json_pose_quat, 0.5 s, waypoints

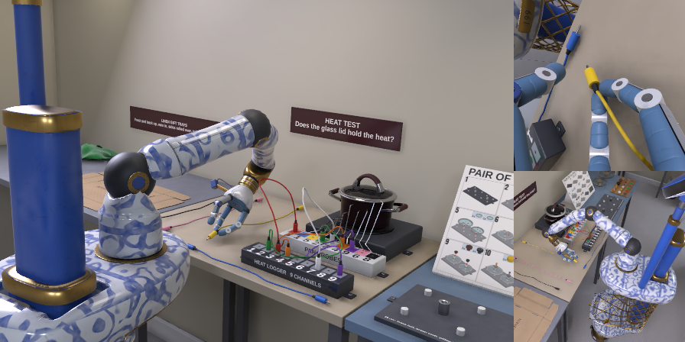R 441 14 32, -74 13 -66, 65 -12 -75, 27, tips 0 -47 147, 8 4 147, -7 4 147. Base. Camera -822 -814 590, 84 48 -24, 50 -87 4
{"arm": {"position": [0.441, 0.014, 0.032], "rotation": [0.314, -0.699, -0.586, 0.264], "gripper": 0.027, "thumb": [0.000, -0.047, 0.147], "index": [0.008, 0.004, 0.147], "middle": [-0.007, 0.004, 0.147]}, "base": [0.000, 0.000, 0.000]}

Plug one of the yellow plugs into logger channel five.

{"arm": {"gripper": 0.008, "thumb": [0.000, -0.016, 0.149]}}
